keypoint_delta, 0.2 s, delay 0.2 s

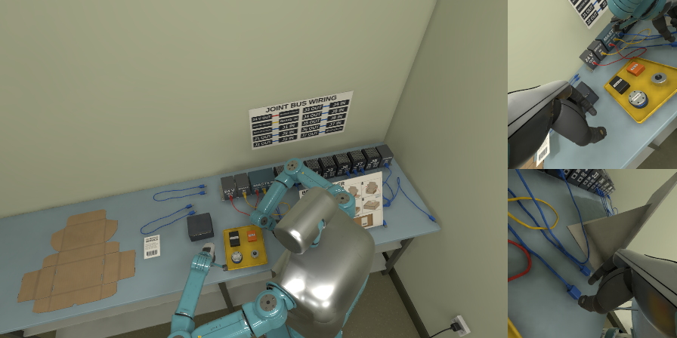R 69 1439 736, 8 98 -20, 93 0 37, 15, tips 15 26 124, 15 68 126, 6 44 74. L -248 1320 571, 0 100 0, 9 0 -100, 15, tips 15 -26 124, 15 -68 125, 6 -43 74. Base. Camera 1492, -4 78 63, 100 5 0

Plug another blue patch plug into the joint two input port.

R499531504501499499501499499t500500500i500500500m500500500 L500500500500500505500500496t500501500i500501500m500500499 B500500500
